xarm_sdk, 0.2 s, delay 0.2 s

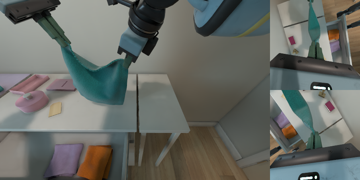R 515 24 1095, 37 32 -87, 90 -37 24, 3. L 534 210 1153, 1 -39 -92, -89 42 -19, 3. Base. Head 0 42. Camera 221 0 1244, 74 0 -67, 0 -100 0
right.set_servo_cartesian([514.7, 23.7, 1095.2, 164.5, -25.3, 74.3])
right.set_gripper_position(21)
left.set_servo_cartesian([534.3, 210.0, 1153.0, -168.3, -19.7, -119.3])
left.set_gripper_position(21)
base.move(0.0, 0.0, 0.0)
head.move(-0.1, 42.0)

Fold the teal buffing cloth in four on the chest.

right.set_servo_cartesian([511.9, 29.0, 1103.6, 168.0, -16.4, 80.5])
right.set_gripper_position(0)
left.set_servo_cartesian([523.3, 229.6, 1136.4, -169.9, -26.6, -108.4])
left.set_gripper_position(0)
base.move(0.0, 0.1, 0.0)
